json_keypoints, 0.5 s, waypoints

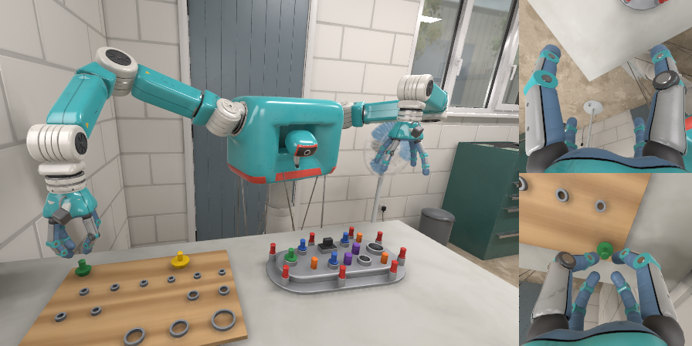R 243 -679 955, -1 0 -100, -72 -70 1, 26, tips 0 -20 123, 20 0 123, 0 19 123, -20 0 123. L 412 122 1092, 0 0 -100, 0 -100 0, 126, tips 0 73 123, 73 0 123, 0 -73 123, -73 0 123. Base. Camera 812 -593 1253, -83 49 -27, 50 86 4
{"right": {"points": [243.8, -678.7, 1075.5, 259.4, -663.1, 955.4, 226.7, -694.9, 955.6], "thumb": [0.0, -19.5, 123.0], "index": [19.7, 0.0, 123.4], "middle": [0.0, 19.4, 122.7], "ring": [-19.7, 0.0, 122.8]}, "left": {"points": [412.2, 122.0, 1212.4, 412.2, 48.9, 1092.4, 412.3, 195.0, 1092.4], "thumb": [0.0, 72.7, 123.1], "index": [72.8, 0.0, 123.1], "middle": [0.0, -72.8, 123.1], "ring": [-72.8, 0.0, 123.1]}, "base": [0.0, 0.0, 0.000]}

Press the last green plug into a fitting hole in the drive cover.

{"right": {"points": [245.1, -677.8, 1051.4, 258.1, -664.4, 931.1, 228.9, -692.6, 931.7], "thumb": [0.0, -14.5, 123.0], "index": [13.7, 0.0, 123.4], "middle": [0.0, 15.4, 122.7], "ring": [-15.7, 0.0, 122.8]}, "left": {"points": [412.8, 121.8, 1212.6, 412.9, 48.8, 1092.6, 412.9, 194.9, 1092.6]}, "base": [0.2, 0.0, -0.001]}
